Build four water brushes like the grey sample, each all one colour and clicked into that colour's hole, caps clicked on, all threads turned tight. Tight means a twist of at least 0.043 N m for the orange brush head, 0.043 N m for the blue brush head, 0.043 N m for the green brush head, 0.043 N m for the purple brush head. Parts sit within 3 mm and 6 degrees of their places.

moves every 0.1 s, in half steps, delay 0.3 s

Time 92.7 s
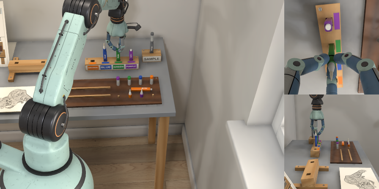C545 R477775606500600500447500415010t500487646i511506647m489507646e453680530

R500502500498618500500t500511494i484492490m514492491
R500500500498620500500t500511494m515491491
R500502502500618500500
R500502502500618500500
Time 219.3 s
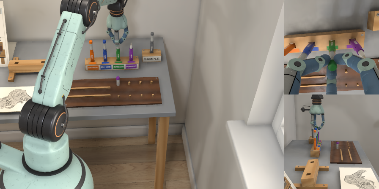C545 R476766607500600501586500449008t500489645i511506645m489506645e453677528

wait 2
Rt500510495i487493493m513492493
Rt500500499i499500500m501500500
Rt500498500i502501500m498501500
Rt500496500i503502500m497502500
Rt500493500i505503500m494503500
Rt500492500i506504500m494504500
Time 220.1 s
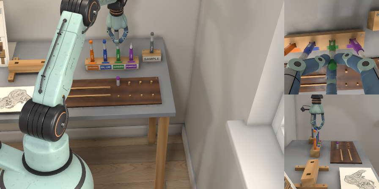C545 R476766607500600500586500449010t500488646i512506646m488506646e453677528

Ri504503500
Rt500497501m498501501
hold
R500498500
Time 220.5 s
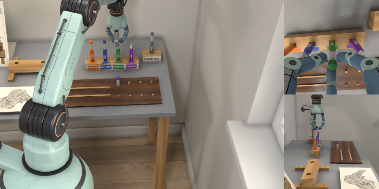C545 R476766607500600500586500449022t500481646i517509646m483509646e453677528

R500486496i500500501
R501466490
R502458466500502500500
R504464434498504500500
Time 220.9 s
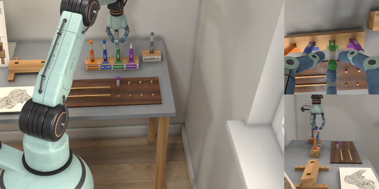C545 R476766607500600500586500449028t500478647i519511646m481510647e453677528

R506476406498504500500
R505490388500506500500
R505520390500508500500
R504558408498508500500
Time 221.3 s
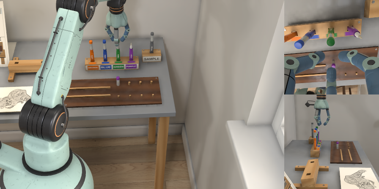C545 R477758596500600500585500447028t500478647i519511647m481510647e452668521

R504584440498506500500
R502594474498506500500
R501586492
R500568498500502500500
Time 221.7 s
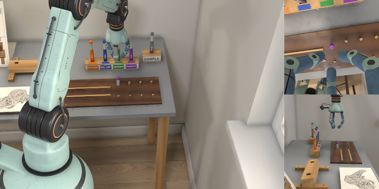C545 R478766575500600501582500443028t500478647i519511647m481510647e450656508

R500542500
R500516500
hold
hold
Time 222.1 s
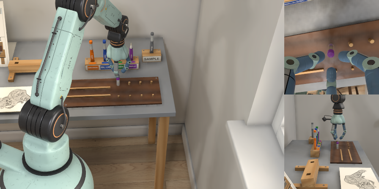C545 R478783573500600500581500441028t500478647i519511647m481510647e453662513

hold
R500516500
R498532498
R498534498
R498528500
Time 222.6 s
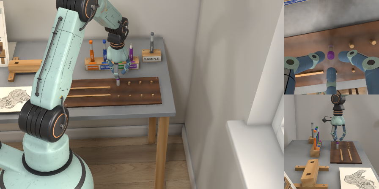C545 R478783573500600500581500441028t500478647i519511647m481510647e454663514

R500518500
hold
hold
hold
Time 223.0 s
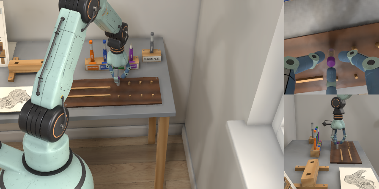C545 R478790573500600500581500441028t500478647i519511647m481510647e455666517

Rt500506500i495497500m505497500
hold
Rt500506500i495497500m505497500
Rt500506500i494497500m506497500
Rt500505500i495497500m505497500
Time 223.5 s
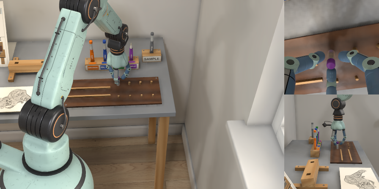C545 R478791573500600500581500441026t500479647i518511647m482510647e455666517

Ri494497500m503498500
Rt500504498i494497497m506496497
Rt500513493i485491490m517491489
Rt500517490i480488485m522488485
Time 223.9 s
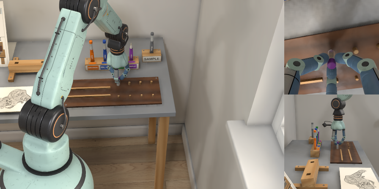C545 R478791573500600500581500441012t500486647i512507648m487507648e455666517

Rt500516491i481489487m521488486
Rm520488487
hold
hold
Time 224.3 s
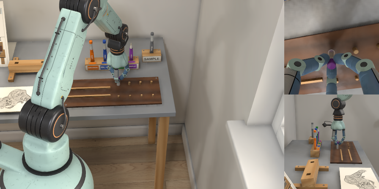C545 R478791573500600500581500441009t500488647i511506647m489507647e455666517

R500480502
R503458508
R509438523
R515430539
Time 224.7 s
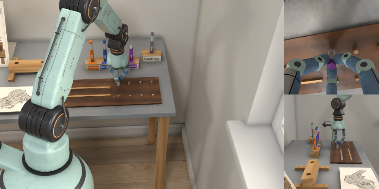C545 R478791573500600500581500441009t500488646i510506647m489507647e455666517

R522428558
R531428574
R533432582t500517490i479488485m522486484
R533436582t500519489i477487483m525485482
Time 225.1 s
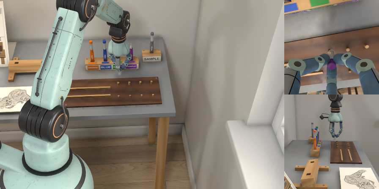C545 R480777579500600500581500441009t500488646i510506647m489507647e454663514

R531442576t500521488i475486481m527484480
R528450568500498500500m527484479
R520466553
R515480539
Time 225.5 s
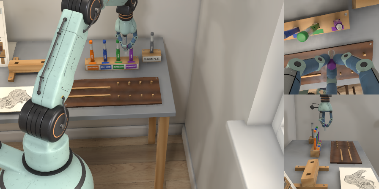C545 R487761596500600500581500441009t500488646i510506646m489506647e456669520

R509492521
Rt500518489i478487484m524485482
R500500500t500514492i482490488m520488487
hold
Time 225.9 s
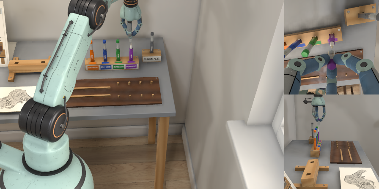C545 R491755607500600500581500442008t500488646i510506646m489506647e459679527

R500504502
R500520502
R500536502
R500540502
R500536502
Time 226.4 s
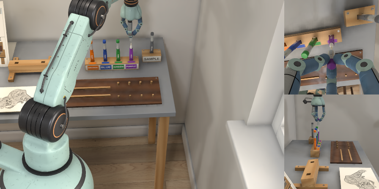C545 R492755607500600500581500442009t500488646i510506646m489506647e459680528

R500530502
R498522500
R498518500
R500518500
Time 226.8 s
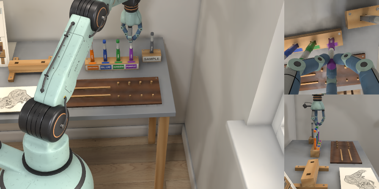C545 R492762608500600500581500442009t500488646i510506646m489506647e460682529

R500520500t500517491i479489486m522486484
R500522500t500519490i477488484m524485482
R500522502t500521488i475486482m526483480
Ri475485481m527485480
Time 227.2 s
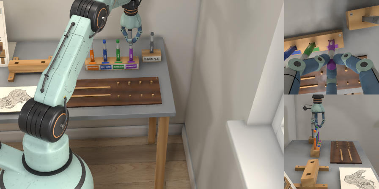C545 R491766608500600500581500442009t500488646i510506646m489506647e460683530

R500518500
hold
hold
R500512502
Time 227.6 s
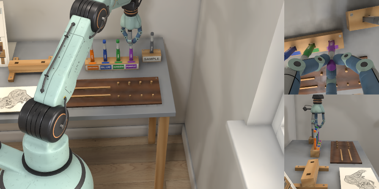C545 R491766608500600501581500442008t500488646i510506646m489506646e460683530

R500506502
R500500502
R500498502
R500498500
Rt500519489i477487484m524486483
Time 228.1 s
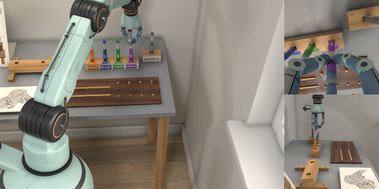C545 R491766608500600500581500442008t500488646i510506646m489506646e460683530

Rt500515492i481490488m519489487
hold
Rt500512494i486492491m515491491
Rt500504498i495497497m506497497
Rt500499500i501500500m499500500
Rt500497500i502501500m498501500
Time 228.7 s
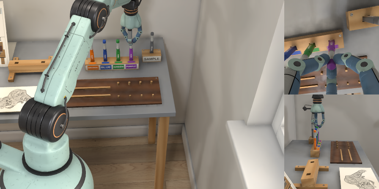C545 R491766608500600500581500442009t500488646i511506646m489507647e460683530

Rt500495500i504502500m496502500
Rt500486499i512507499m489507499
Rt500488500i511507500
Rt500493500i508505500m493504500
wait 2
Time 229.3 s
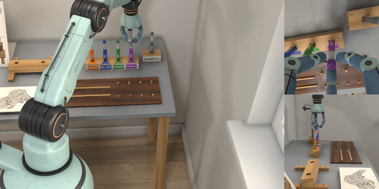C545 R491766608500600500581500442027t500478646i518510646m482511646e460683530

hold
R500498500
R500494500
R498476500
R490458499
R468442498
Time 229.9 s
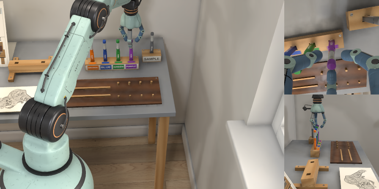C545 R491766608500600500581500442037t500474646i523513646m477513647e460683530

R444438496
R426448495
R420464493
R430476493
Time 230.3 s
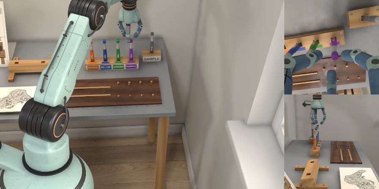C545 R488757608500600500581500442037t500474646i523513646m477513647e458679528

R450486495
R474494498
hold
hold
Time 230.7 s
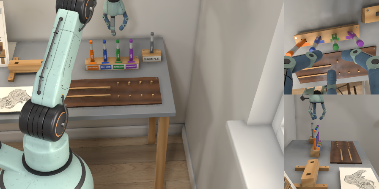C545 R472748606501600500581500442037t500474646i523513646m477513647e450671524

R500500500
hold
hold
hold
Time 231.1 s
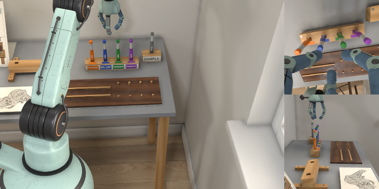C545 R469748606500600500581500442037t500474646i523513646m477513647e448669523

hold
hold
hold
hold
